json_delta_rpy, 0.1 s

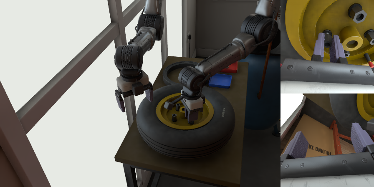R 522 -220 265, 0 0 -100, -70 71 0, 94. L 389 -51 119, 0 0 -100, -83 -56 0, 16. Camera 1198 94 837, -74 -32 -59, -33 94 -10

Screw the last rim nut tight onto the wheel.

{"left": {"position": {"x": 0.1, "y": 0.1, "z": -0.5}, "grip": 0.00}}
